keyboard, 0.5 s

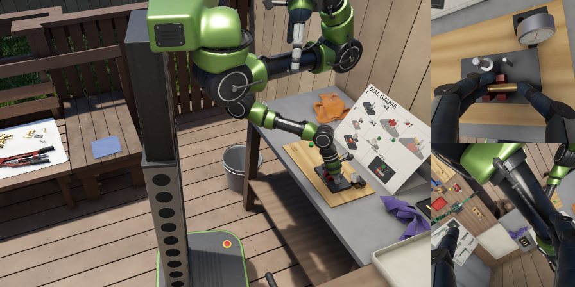R 188 416 808, 2 100 0, 15 0 99, 126, tips 0 -75 146, 12 74 147, -12 74 147. L 486 1108 1050, 33 89 33, 17 29 -94, 35, tips 0 28 145, 12 -20 145, -12 -29 147. Base. Camera 2017, -1 66 75, 100 1 0

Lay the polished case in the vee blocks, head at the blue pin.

L> z9 thumb 0 4 0 index 0 -8 1 middle 0 -1 0
